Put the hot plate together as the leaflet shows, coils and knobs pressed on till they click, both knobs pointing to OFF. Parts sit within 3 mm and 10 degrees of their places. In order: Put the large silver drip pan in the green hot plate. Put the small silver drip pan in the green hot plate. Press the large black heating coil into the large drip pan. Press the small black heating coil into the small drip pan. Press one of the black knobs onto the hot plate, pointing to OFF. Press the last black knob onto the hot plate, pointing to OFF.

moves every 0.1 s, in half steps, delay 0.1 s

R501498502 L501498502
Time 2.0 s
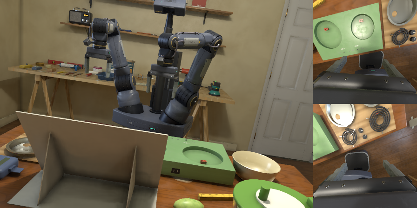C514 R433551553500600500407500536110e431491631 L513558519500600500406500535110e569491574

B502497500
B507489500
B513477500
B520465500
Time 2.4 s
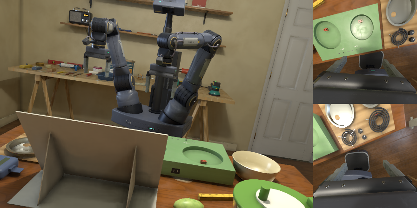C514 R431551552499600500407499536110e429491631 L510558519500600500406500535110e567491573

B526456500
B530451500
B532447500
B533444500
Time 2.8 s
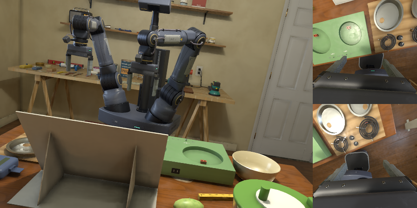C514 R409551548500600500407500536110e410491627 L488558515500600500406500535110e547491570

B533444500
B531447500
R500500503 B527455500
B522463500
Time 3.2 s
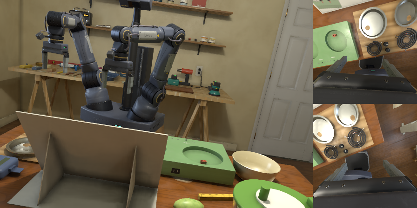C514 R382551544500600500407500536110e384491623 L462558510500600500406500535110e521491565

B516473500
B509484500
hold
hold
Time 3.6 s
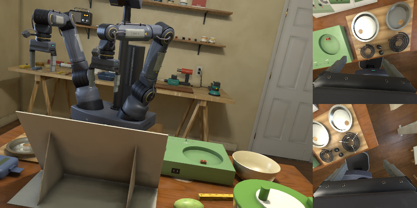C514 R371552542500600500407500536110e370491621 L451558509500600500406500535110e508491563

hold
hold
hold
hold
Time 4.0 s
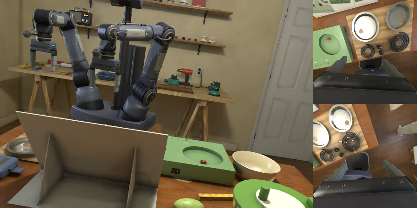C514 R372551542500600500407500536110e370491621 L451558509500600500406500535110e507491563

hold
R494498512 L502506493500504500460
R484498525 L504516482500508500460
R467500546 L505534461500514500460
R454500564 L507550444500518500500
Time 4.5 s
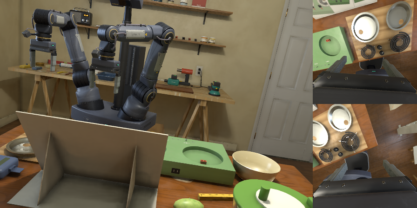C514 R370551544500600500407500536110e370491623 L452560507500600500408500538110e507491562

R438498584 L509568424500526500460
R430498595 L510578411498532501460
R434498592500498500500 L512584405498534501460
R445498579 L512588402498534501500
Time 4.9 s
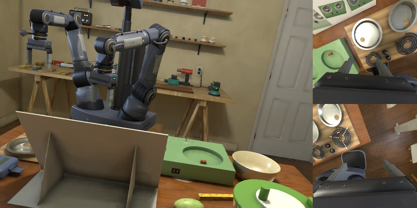C514 R358551560500600500407500536110e373491637 L453573492500600501416500554070e501495550

R462500552 L511590410498532501500
R474500535 L510594419498530501500
R489498519 L508588435497522500500
L507582454497516500500
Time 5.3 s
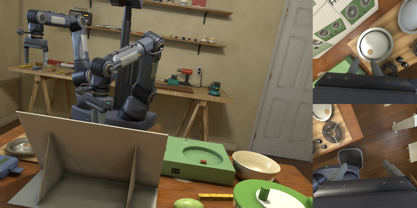C514 R349551572500600499406500535110e377492646 L455592473500600501430499572034e496506534

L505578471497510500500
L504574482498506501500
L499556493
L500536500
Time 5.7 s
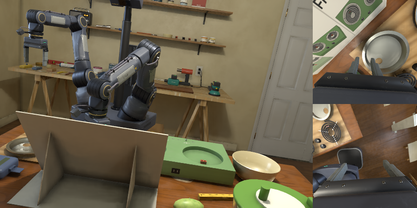C514 R348551573500600500406500535110e377492646 L456609465500600500437500577034e493514525

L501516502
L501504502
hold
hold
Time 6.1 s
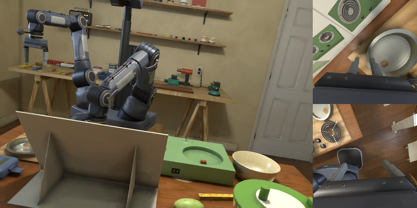C514 R348551573500600500406500535110e377492646 L456614465500600500437500578034e492516523

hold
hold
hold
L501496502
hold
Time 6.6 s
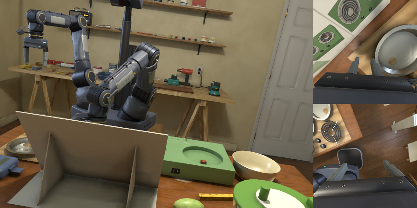C514 R348551573500600500406500535110e377492646 L456614465500600500437500578034e492516523

hold
hold
L492492506
L483486511
L463488521
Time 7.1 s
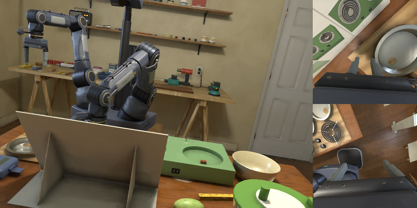C514 R349551573500600500406500535110e377492646 L456613465500600500437500578034e492516523

L450496527
L454506523
L474512515
L492510506
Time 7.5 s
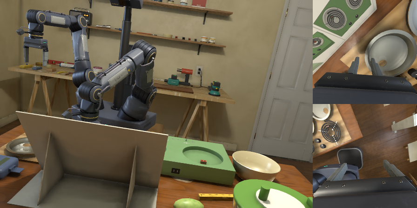C514 R348551573500600500406500535110e377492646 L447612469500600500437500578034e488515524

hold
hold
hold
L501508502
L501520502
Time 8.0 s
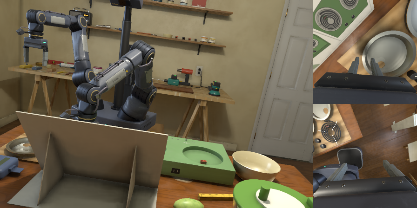C514 R348551573500600500406500535110e377492646 L446614470500600500437500578034e487516524

L501530502
L500534500
L500532500
L501524502
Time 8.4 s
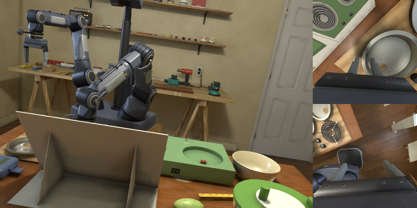C514 R348551573500600500406500535110e377492646 L446619470500600500437500578034e486518522

L501512502
hold
hold
L501498502500500500466
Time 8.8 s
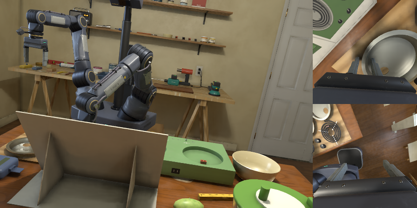C514 R348551573500600500406500535110e377492646 L446623470500600500437500578034e485520521

hold
hold
hold
hold
hold
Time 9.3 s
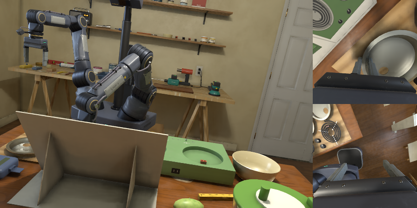C514 R348551573500600500406500535110e377492646 L446622470499600500437499577018e485519521

hold
hold
L500494503503500500500
L498482507511500507500
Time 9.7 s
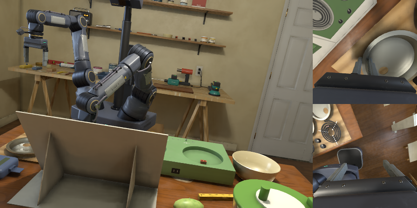C514 R348551573500600500406500535110e377492646 L446622470499600502437498577018e486520521

L493462513521502517500
L489440516531500527500
L486414518539500533500
L486396518539500533500
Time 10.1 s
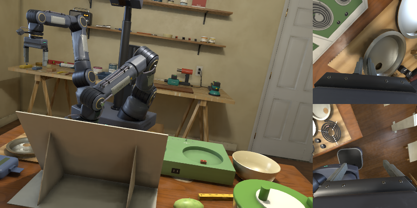C514 R348551573500600500406500535110e377492646 L444613473484597520439475575012e492521519

L493390513527502522500
L506392508512506509500
L529400508499518498500
L558408506491530495500
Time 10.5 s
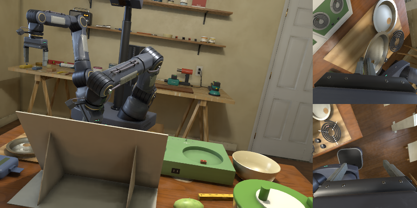C514 R348551573500600500406500535110e377492646 L443591475473590535445456571009e497521520

L589434507484546492500
R501498502 L616452509478560492500
L629470509481566492500
L636480505485570494500
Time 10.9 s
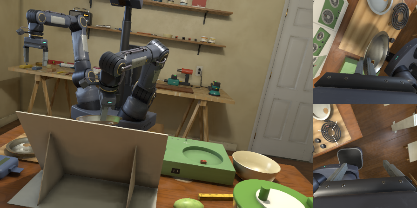C514 R348551573500600500406500535110e377492646 L463578476490595529473469591009e502513527

L638492504493570498500
L642498503500570500500
L643506505507570499500
L636514505512570496500
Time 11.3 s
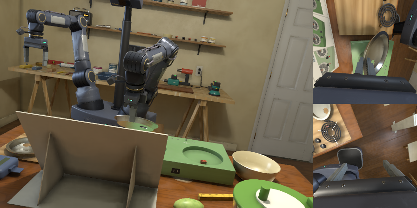C514 R349551573500600500406500535110e377492646 L492577477506596527520473594009e512508534

L633520505517570492500
L630524508520570487500
L624532510522566480500
L617536513523562474500e520512497
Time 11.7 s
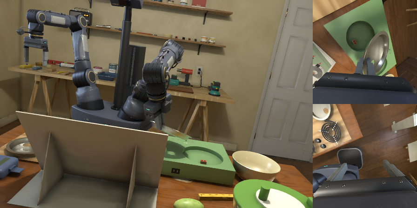C514 R349551573500600500406500535110e377492646 L519582478526592530560460569009e519510535

L612542517523560472500
L596542516519554472500
L577544514513544475500
L554542511508532481500
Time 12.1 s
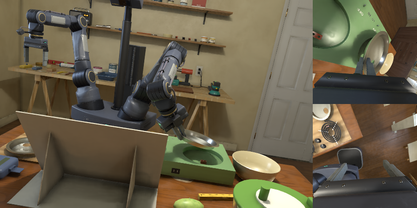C514 R349551573500600500406500535110e377492646 L541591481555579527571439534009e523512535

L532536508504518489500
L515528503501508494500
L504516502
hold
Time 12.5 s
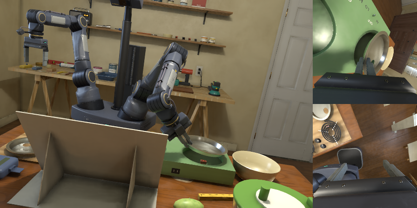C514 R349551573500600500406500535110e377492646 L547598481564574522570433524009e524513534

hold
hold
L501502502501500502500
L500508500500498503500
L498516501500498500500
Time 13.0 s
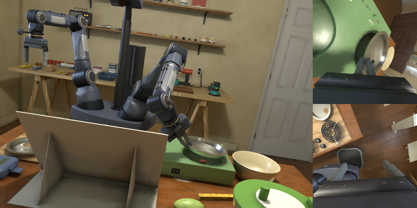C514 R349551573500600500406500535110e377492646 L547599482563574522571433523009e524513534

L500518503502498496500
L500518503504498489500
L501516502506500485500
L501512502505500486500
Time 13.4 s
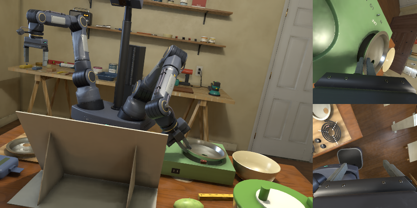C514 R349551573500600500406500535110e377492646 L547603482566571524567430524009e523516531

L501506502503500490500
hold
L500498503
hold
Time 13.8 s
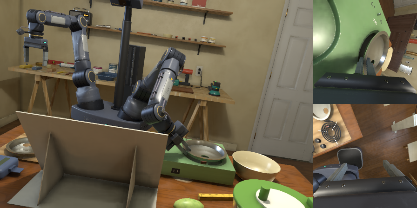C514 R349551573500600500406500535110e377492646 L548604482570567526563426522009e521518528

L500498503
L501498502500500500515
L501498502500500500507
hold
hold
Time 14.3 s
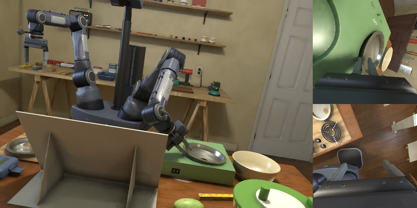C514 R349551573500600500406500535110e377492646 L548604482569567526564426522024e522518528

hold
hold
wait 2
L498500501
L494500499
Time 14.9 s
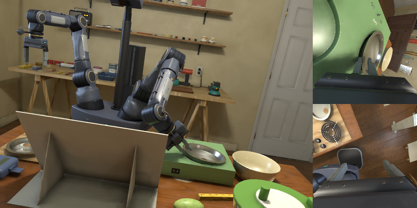C514 R349551573500600500406500535110e377492646 L548604482570567526564426522016e521518528

L489498499
L485498497
L482498496
L481496495
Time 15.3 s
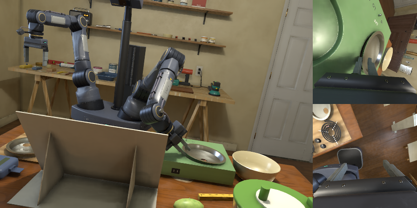C514 R349551573500600500406500535110e377492646 L546604481570567526563426522016e521518527

L481494495
L484490495
L488488497
L492490499
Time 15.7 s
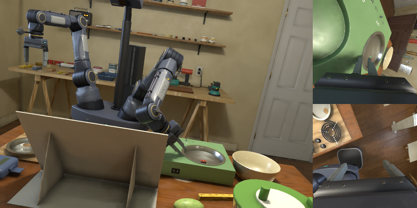C514 R349551573500600500406500535110e377492646 L542604480570567526563426522016e519519526

hold
hold
hold
L498494501498500507500
L494486499494500515500
